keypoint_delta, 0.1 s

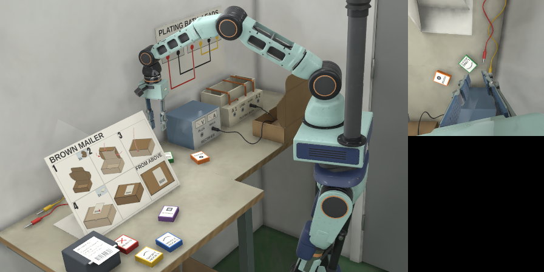R -246 846 1893, -2 100 4, -93 -3 36, 36. Base. Camera 993, -3 43 90, 100 8 0

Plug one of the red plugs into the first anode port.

R480529484494502504500498518 B500500500
